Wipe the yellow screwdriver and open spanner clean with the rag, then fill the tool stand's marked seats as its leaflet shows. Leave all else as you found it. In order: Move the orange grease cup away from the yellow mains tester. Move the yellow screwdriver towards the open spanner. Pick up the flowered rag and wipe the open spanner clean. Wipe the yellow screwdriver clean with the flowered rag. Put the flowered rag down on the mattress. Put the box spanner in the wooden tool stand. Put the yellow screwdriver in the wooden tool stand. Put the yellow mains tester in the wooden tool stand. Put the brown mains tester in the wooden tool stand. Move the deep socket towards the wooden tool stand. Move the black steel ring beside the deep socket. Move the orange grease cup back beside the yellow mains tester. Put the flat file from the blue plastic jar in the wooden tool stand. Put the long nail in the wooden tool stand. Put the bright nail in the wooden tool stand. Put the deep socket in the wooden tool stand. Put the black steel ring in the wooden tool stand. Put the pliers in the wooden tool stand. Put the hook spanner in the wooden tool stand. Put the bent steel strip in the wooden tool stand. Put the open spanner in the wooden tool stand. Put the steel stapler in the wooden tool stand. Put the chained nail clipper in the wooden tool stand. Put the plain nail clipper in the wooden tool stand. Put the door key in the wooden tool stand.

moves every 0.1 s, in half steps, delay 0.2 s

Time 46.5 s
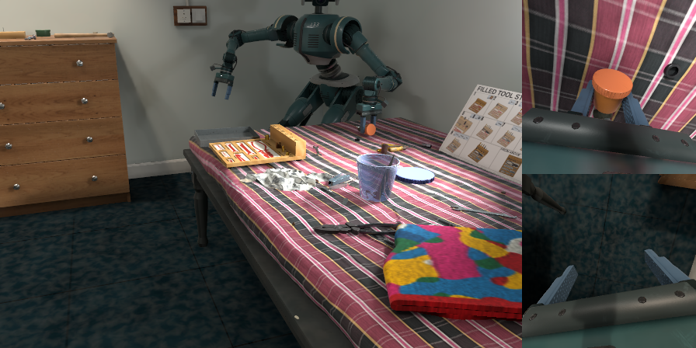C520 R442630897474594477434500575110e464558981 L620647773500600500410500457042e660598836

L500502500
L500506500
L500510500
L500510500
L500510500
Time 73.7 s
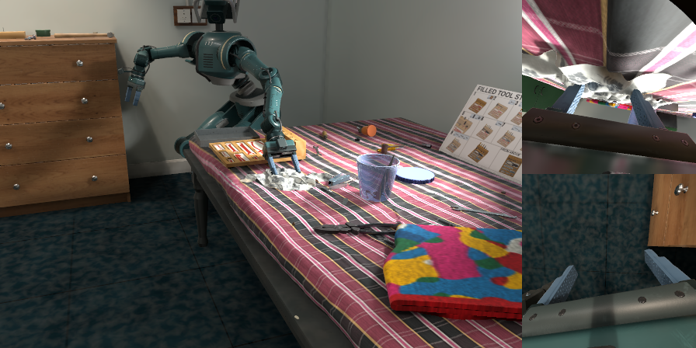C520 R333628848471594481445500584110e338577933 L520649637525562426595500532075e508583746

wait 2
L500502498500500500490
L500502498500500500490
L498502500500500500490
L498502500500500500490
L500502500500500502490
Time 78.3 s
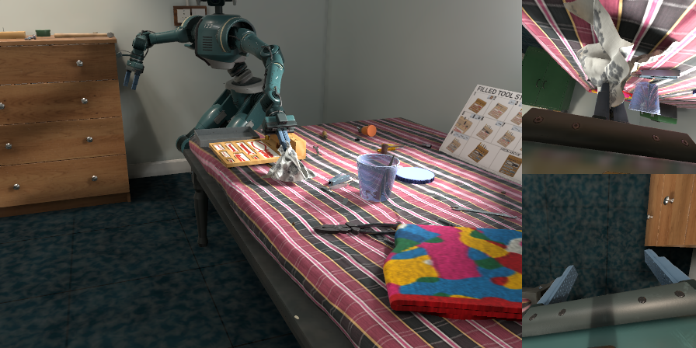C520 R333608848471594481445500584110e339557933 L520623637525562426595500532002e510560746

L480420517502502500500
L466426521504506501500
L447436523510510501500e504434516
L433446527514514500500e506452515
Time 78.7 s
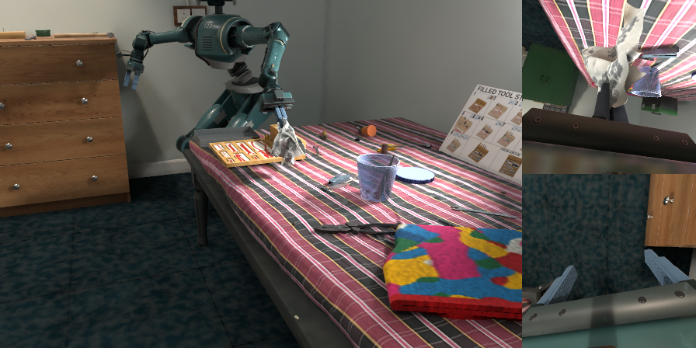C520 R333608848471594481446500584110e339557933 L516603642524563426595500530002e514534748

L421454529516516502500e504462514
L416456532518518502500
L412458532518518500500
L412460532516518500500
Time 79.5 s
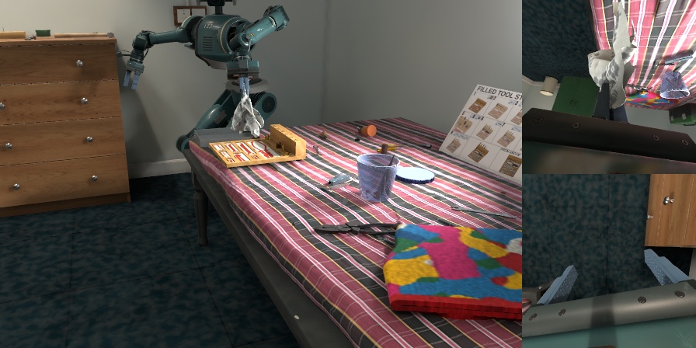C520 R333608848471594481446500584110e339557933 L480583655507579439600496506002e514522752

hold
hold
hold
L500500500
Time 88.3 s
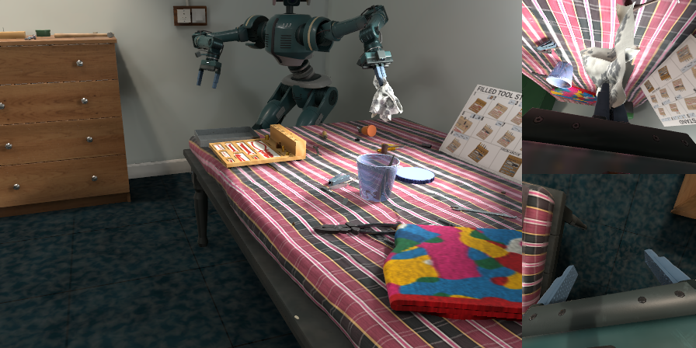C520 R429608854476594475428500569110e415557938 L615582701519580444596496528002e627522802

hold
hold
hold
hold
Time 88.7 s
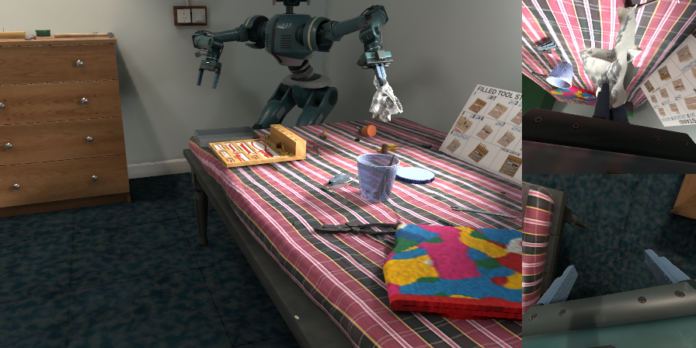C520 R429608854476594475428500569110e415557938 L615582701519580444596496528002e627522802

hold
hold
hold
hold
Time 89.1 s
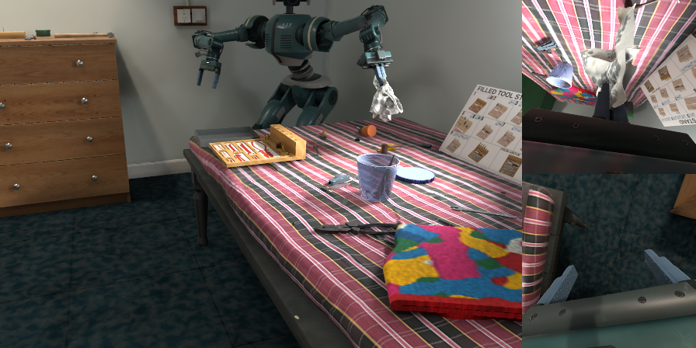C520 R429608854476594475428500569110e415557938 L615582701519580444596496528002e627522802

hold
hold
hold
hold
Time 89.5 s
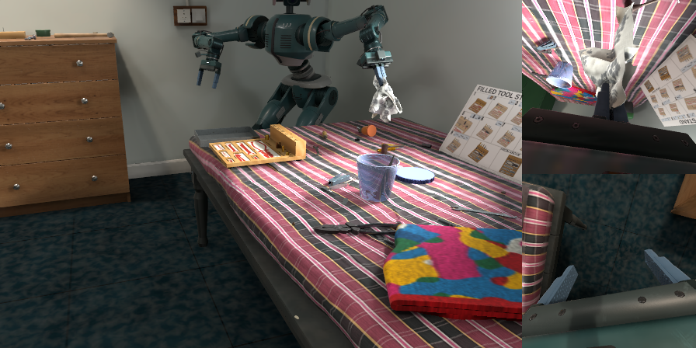C520 R429608854476594475428500569110e415557938 L615582701519580444596496528002e627522802

hold
hold
Le504508500
Le510522501
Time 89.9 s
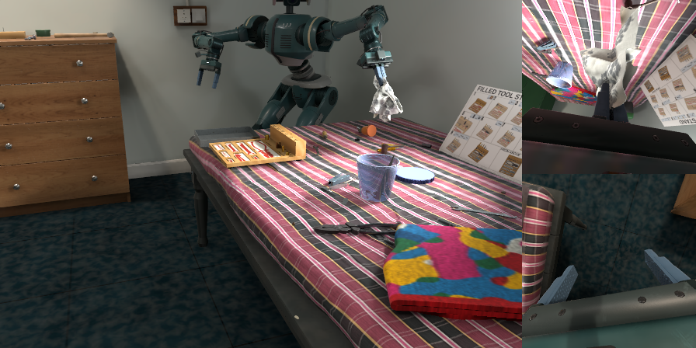C520 R429608854476594475428500569110e415557938 L615582701519580444596496528002e627522802

Le514532501
L502502500e512532501
Le508524501
L500500500
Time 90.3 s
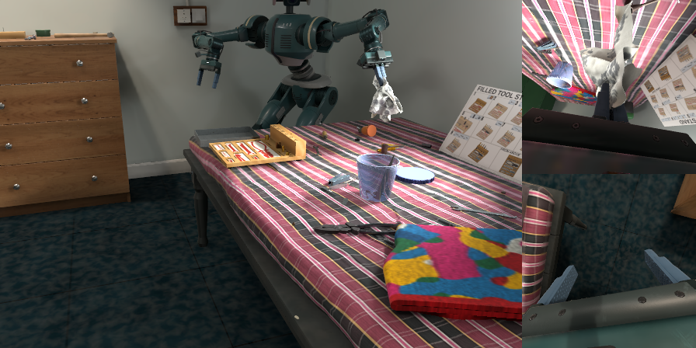C520 R429608854477594475428500569110e415557938 L615582701519580444596496528002e629528802

hold
hold
hold
hold
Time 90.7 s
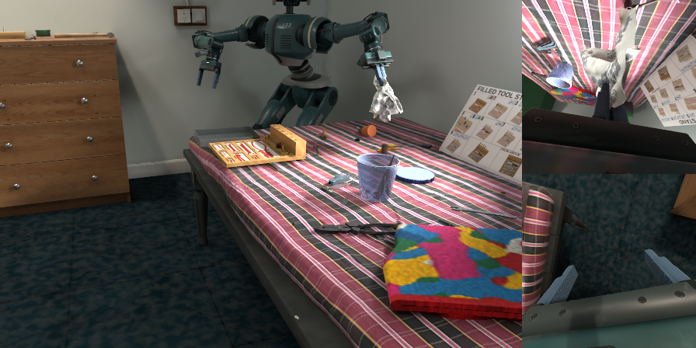C520 R429608854476594475428500569110e415557938 L615582701519580444596496528002e630529802

L458522498506506501500
L416546496510512503500
L408560495512512503500e472642459
L414554498510510503500e455648465
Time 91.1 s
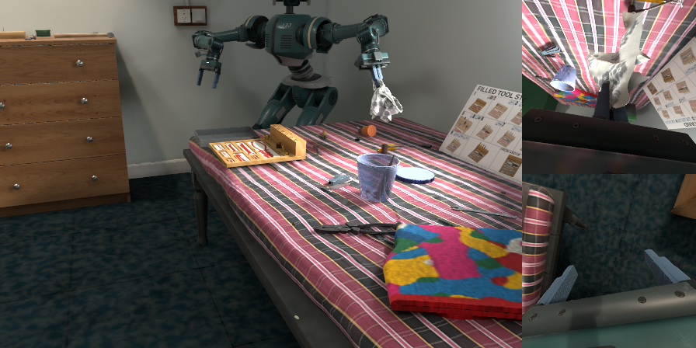C520 R429608854476594475428500569110e415557938 L608585700517582445597496524002e629532800

L404552495510512503500e437608464
L398558496512512503500
L390560495514514505500
L388562495514516503500
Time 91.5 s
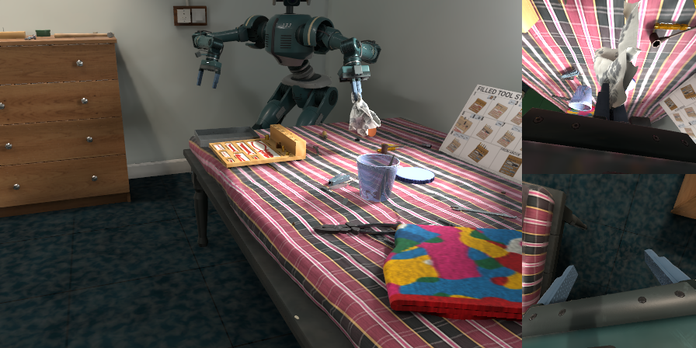C520 R429608854476594475428500569110e415557938 L585599699509587452599497514002e616564790

L392562495512516503500
L400566496512514503500
L420570496510510503500
L452574497504506502500
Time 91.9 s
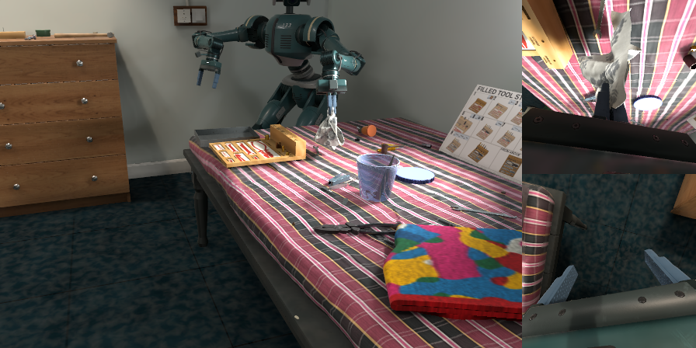C520 R429608854476594475428500569110e415557938 L561613698502592461600499503002e597573784

L482580498
L498584500
L500586502
L502584500
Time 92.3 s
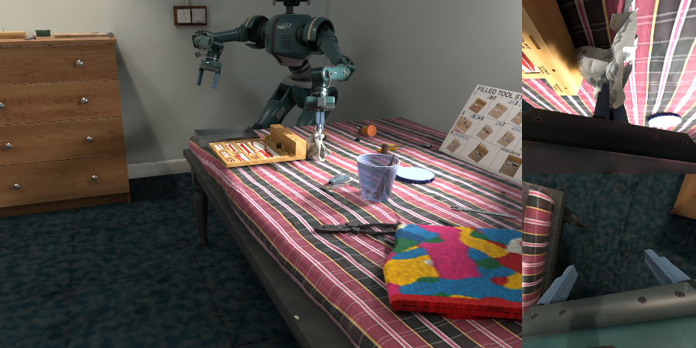C520 R429608854476594475428500569110e415557938 L555628698500593463600500500002e591577784

L502574500
L500552500
L500530500500500500500
hold
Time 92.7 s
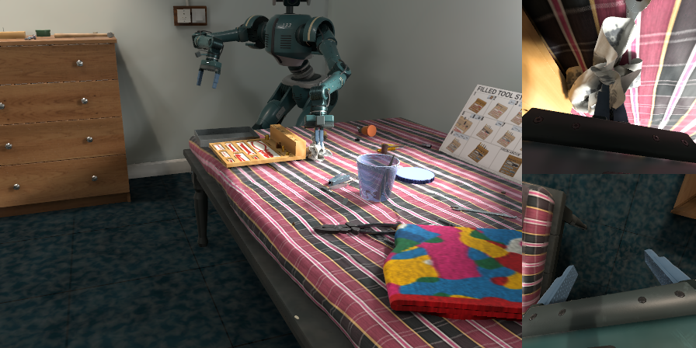C520 R429608854476594475428500569110e415557938 L555645698500593463600500500002e586582786

L500502500
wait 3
L500504500
L500508500
L500512500
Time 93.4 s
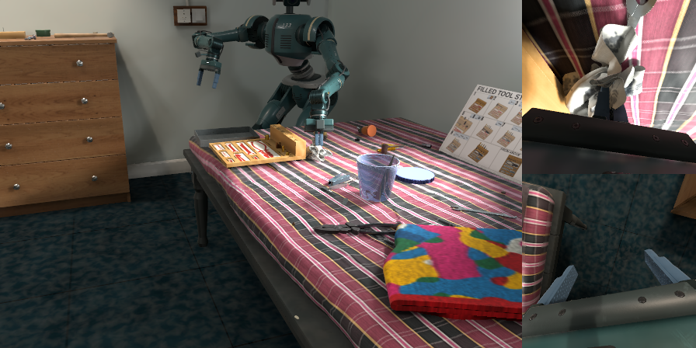C520 R429608854476594475428500569110e415557938 L555647698500593463600500500002e585583786

L500500500
hold
hold
hold
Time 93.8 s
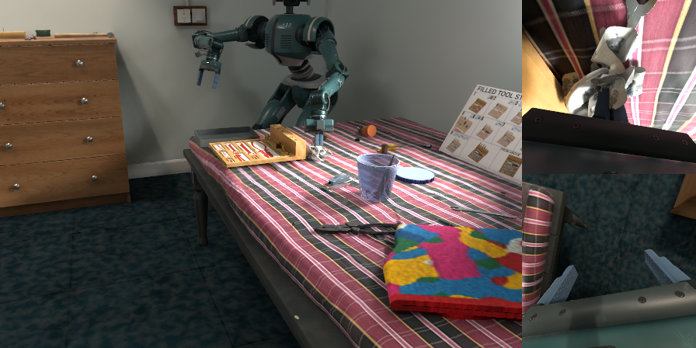C520 R429608854476594475428500569110e415557938 L555648698500593463600500500002e584583786

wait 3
L500502502
L500502522
L501504548
L502506560
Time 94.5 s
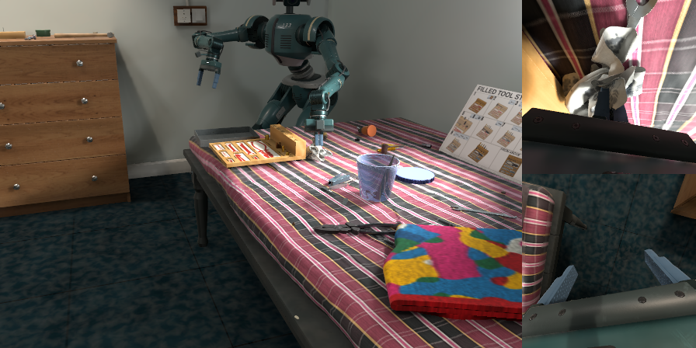C520 R429608854477594475428500569110e415557938 L555648700500593463600500500002e587584787

L502504564
L500506564
L500506564
L502506564
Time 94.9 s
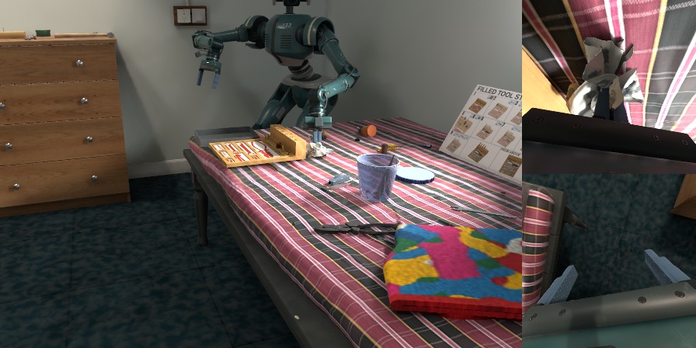C520 R429608854477594475428500569110e415557938 L555648713500592462600500500002e601586793

L502506560
L500508522
L501508472
L500508444
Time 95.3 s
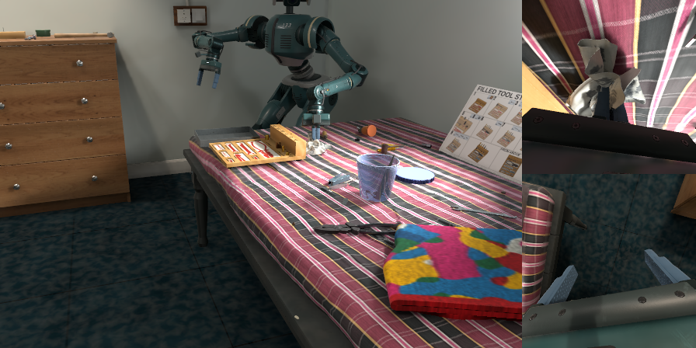C520 R429608854477594475428500569110e415557938 L555648723500593462600500500002e608585796

L500508436
L500506438
L500506438
L500506436
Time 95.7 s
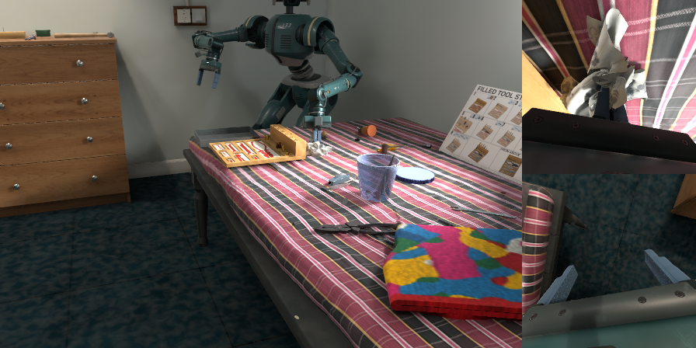C520 R429608854476594475428500569110e415557938 L555648712500593463600500500002e601586793

L500506440
L500506480
L501506530
L502506557
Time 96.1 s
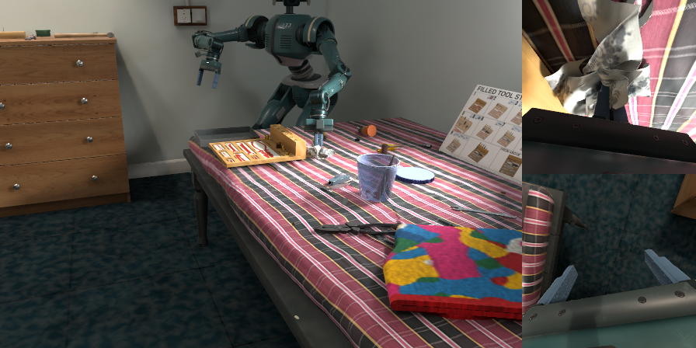C520 R429608854476594475428500569110e415557938 L555648700500593463600500500002e587584787

L502506564
L502506564
L502506564
L500506564
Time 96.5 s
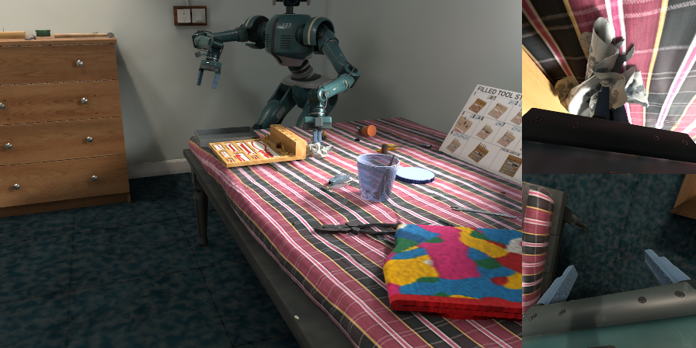C520 R429608854477594475428500569110e415557938 L555648713500592462600500500002e601586793

L500506562
L502508522
L501508470
L500506444
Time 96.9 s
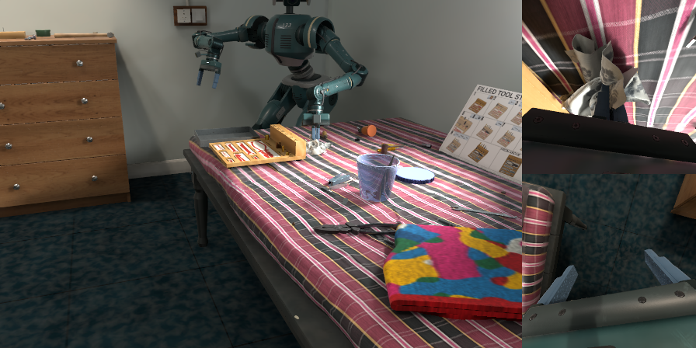C520 R429608854477594475428500569110e415557938 L555648723500593462600500500002e608585796

L500508438
L500506438
L500506436
L500506436
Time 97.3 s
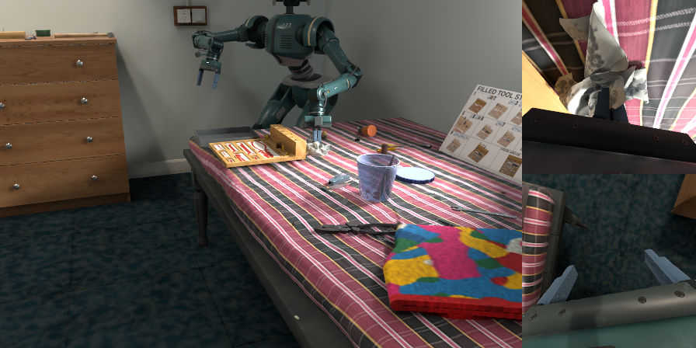C520 R429608854476594475428500569110e415557938 L555648711500593463600500500002e598586791

L500506440
L500506480
L501506530
L502506559
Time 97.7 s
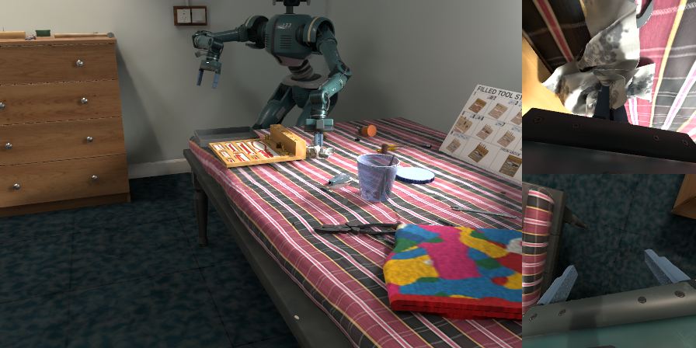C520 R429608854477594475428500569110e415557938 L555648700500593463600500500002e587584787

L502506564
L500506564
L502506564
L502506564
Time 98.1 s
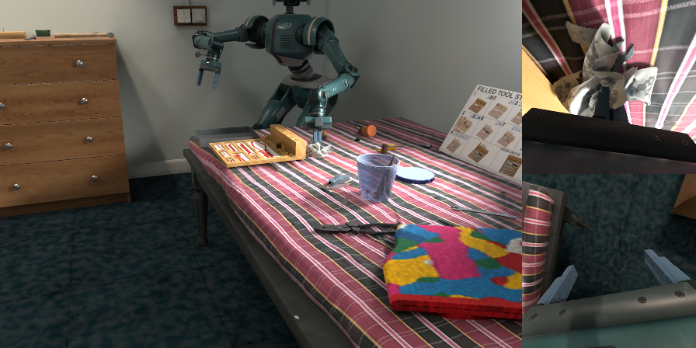C520 R429608854477594475428500569110e415557938 L555648711500592462600500500002e598586791

L502506562
L500508522
L499508470
L500508444
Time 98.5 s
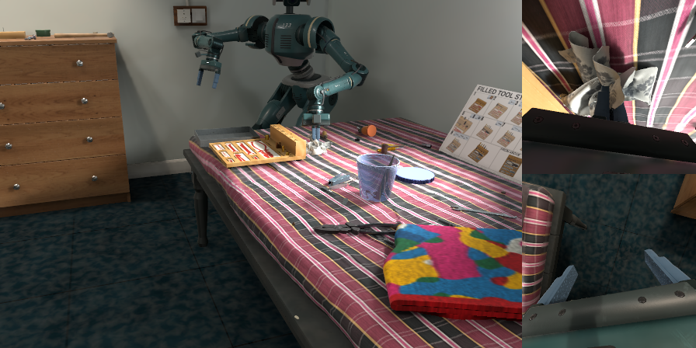C520 R429608854476594475428500569110e415557938 L555648723500593462600500500002e608585796

L500508438
L500506438
L500506436
L500506436
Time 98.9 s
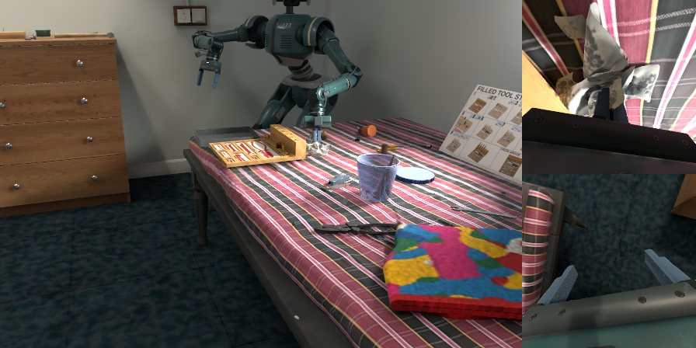C520 R429608854476594475428500569110e415557938 L555648712500593463600500500002e601586793

L502506440
L500506460
L500506484
hold
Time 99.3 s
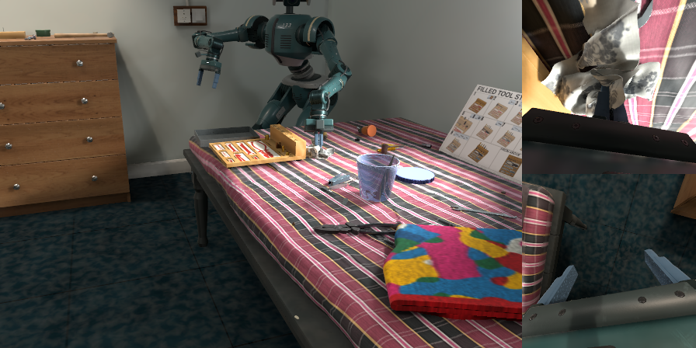C520 R429608854476594475428500569110e415557938 L555648699500593463600500500002e585583786

hold
hold
L503506506
L503506528
L503506553
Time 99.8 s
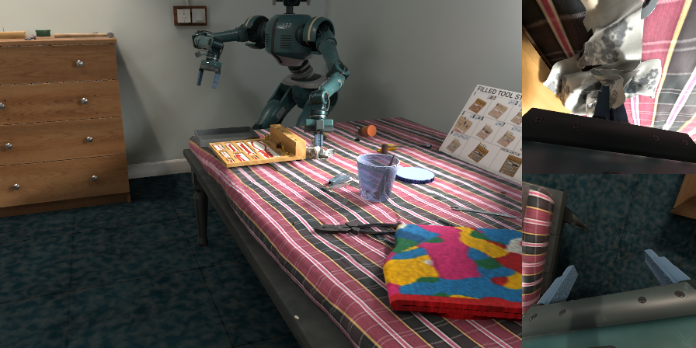C520 R429608854477594475428500569110e415557938 L555648698500593462600500500002e586584787

L502506562502502500500
L502506564
L502506564
L500506564
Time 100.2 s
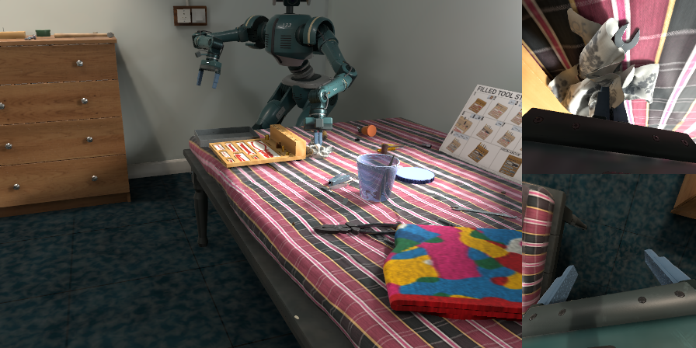C520 R429608854477594475428500569110e415557938 L555648709500593462600500499002e599586792

L500506564
L501506548
L502508502
L500506458
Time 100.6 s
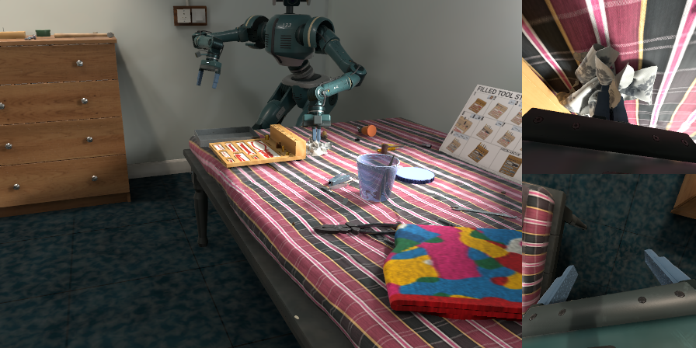C520 R429608854477594475428500569110e415557938 L555648722500593462600500499002e609584796

L500506440
L500508436
L500506436
L500506438
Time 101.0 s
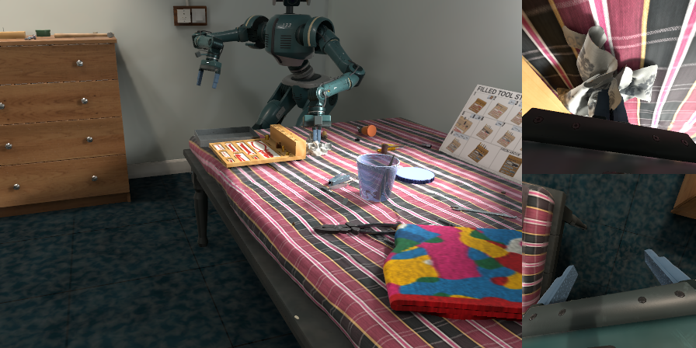C520 R429608854476594475428500569110e415557938 L555648716499593463600500499002e603585793

L500506438
L501506446
L501506470
L501506490
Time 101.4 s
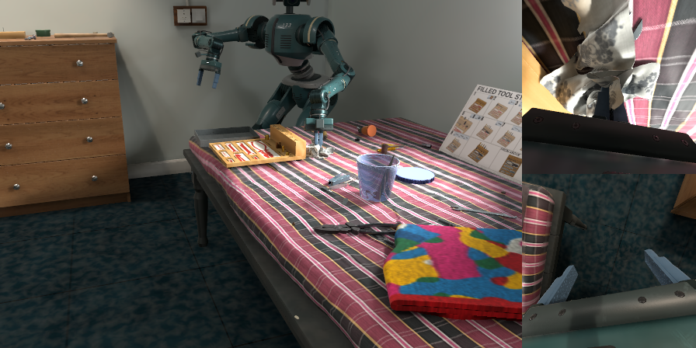C520 R429608854476594475428500569110e415557938 L555648700499593464600501499002e586583787

hold
hold
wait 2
L500462500
L500420500
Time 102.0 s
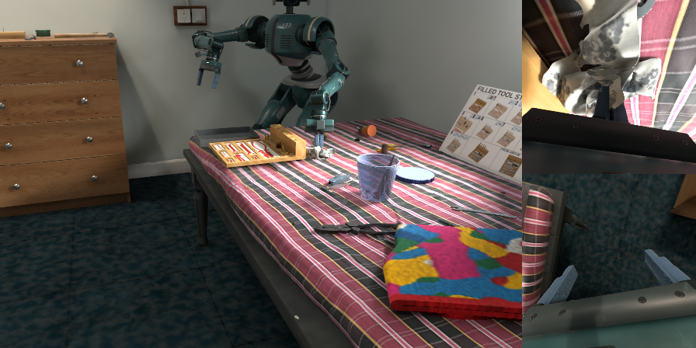C520 R429608854477594475428500569110e415557938 L555648698499593463600500499002e585583786

L502396498500498500500
L500398500
L503408510
L507422527504500498500
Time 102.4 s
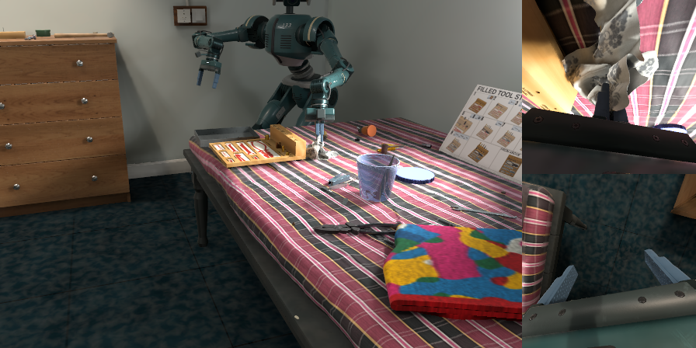C520 R429608854477594475428500569110e415557938 L555631698500593463600500500002e591577785

L514446560510500499500
L521470591518502500500
L527488611520504500500
L528494619522504500500
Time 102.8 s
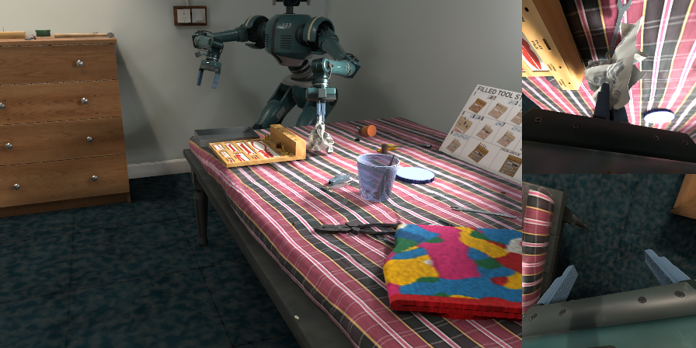C520 R429608854477594475428500569110e415557938 L557617705501594466600499500002e599574785

L530494624522502500500
L530494622522502500500
L525496609520502500500
L519496594518504500500
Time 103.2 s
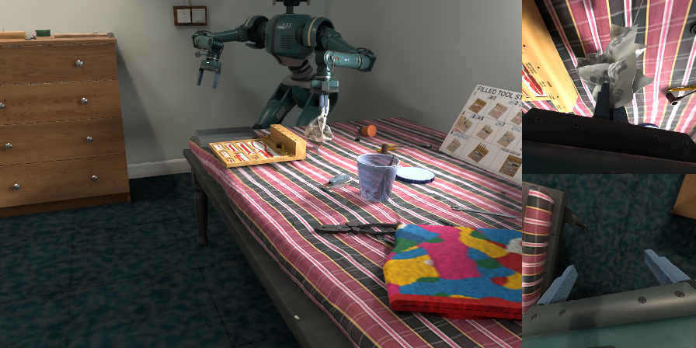C520 R429608854477594475428500569110e415557938 L564614733500598481600499498002e622562795

L517498590518504500500e517350514
L521506595518502500500
L522520583516500502500
L515548552510500501500
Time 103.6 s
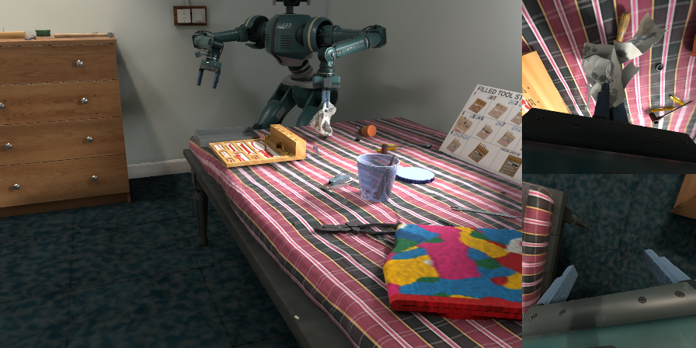C520 R429608854477594475428500569110e415557938 L569614755501600494600499495002e628533799

L506570521
L502582504502500500500
L500584500
L500582500
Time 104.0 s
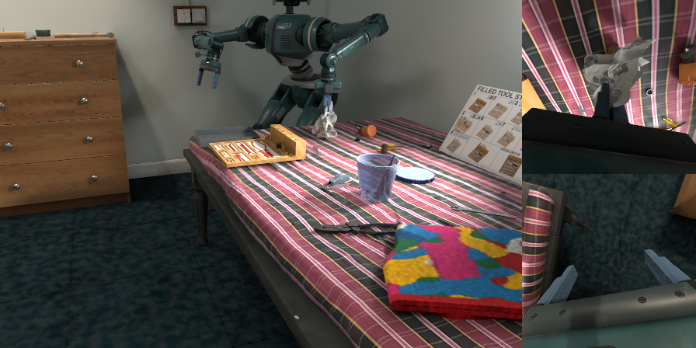C520 R429608854477594475428500569110e415557938 L571625764501600500600499495002e628536798

L500574498
L500554500
L500530500
L500512500
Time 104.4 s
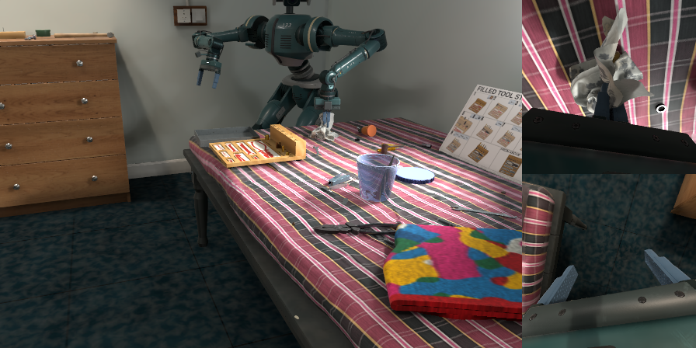C520 R429608854477594475428500569110e415557938 L571642764500600501600500495002e627551797

hold
hold
hold
L500504500
